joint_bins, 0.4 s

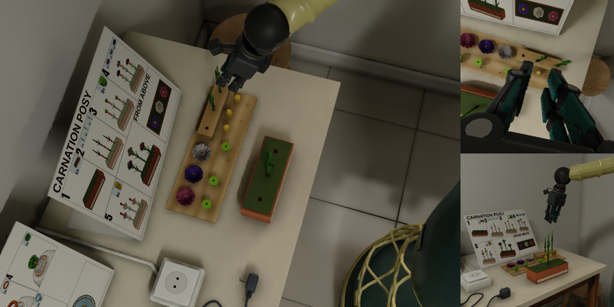R joints 151 39 45 112 -65 -65 55, 701 -180 248, 35 0 -94, 1 -100 0, 24. Torso joints 439. Base. Camera 451 449 1382, 16 -37 -92, -95 -30 -4

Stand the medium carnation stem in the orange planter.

115 138 115 118 109 140 118 55 128 128 128 128
